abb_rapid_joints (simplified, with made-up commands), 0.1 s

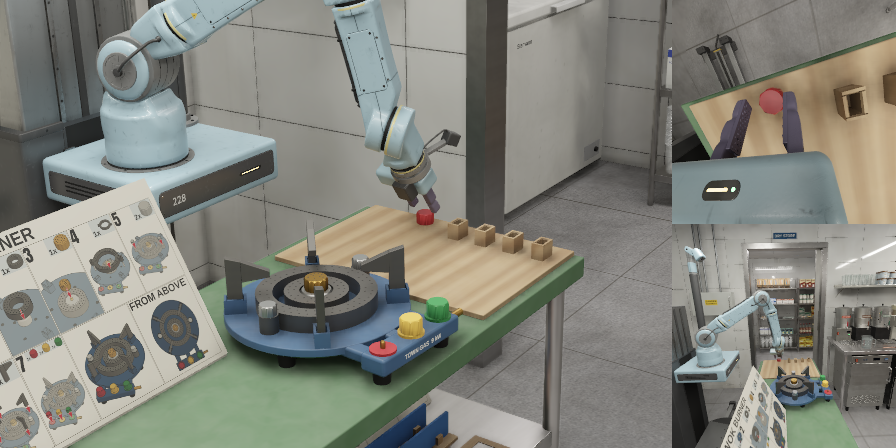R joints -16 53 4 114 85 30 17, 503 251 47, 6 53 -85, 99 -11 0, 39. Torso joints 538. Base. Camera 1540 -1277 746, -59 72 -37, 78 62 -4
MoveAbsJ [-16.2,52.7,3.9,114.3,85.1,29.7,17.3], v10, fine, tool0;
g_MoveTo 38.8;
Set_torso [538.3];
Set_base [0.0,0.0,0.0];

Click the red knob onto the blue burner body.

MoveAbsJ [-16.1,54.6,4.1,113.7,87.8,29.6,14.3], v100, fine, tool0;
Set_base [0.0,0.1,0.0];
